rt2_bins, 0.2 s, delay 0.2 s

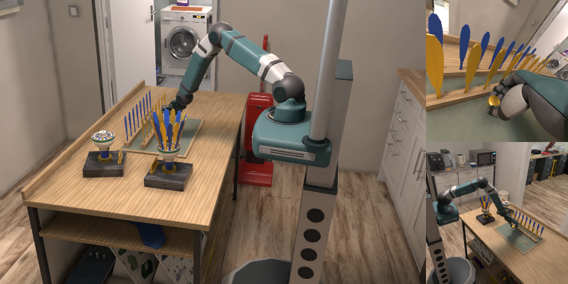R 649 -241 59, 18 19 -97, 72 -69 0, 19, tips 14 29 124, 24 62 126, 6 64 125. Base. Camera -47 1398 882, 23 -86 -45, -96 -27 3

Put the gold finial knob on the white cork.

0 122 158 145 129 125 138 244 128 128 128 128 128 128 128 128 128 128 128 128
